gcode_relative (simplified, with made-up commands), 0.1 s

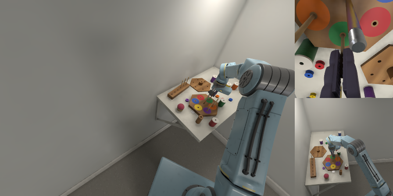R 672 43 86, 0 1 -100, 18 98 1, 4. Base. Camera 10 218 656, 59 28 -76, 43 -90 0

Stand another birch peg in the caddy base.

G91 G1 X0.0 Y0.0 Z0.0 A0.0 B0.0 C0.0 S19.3
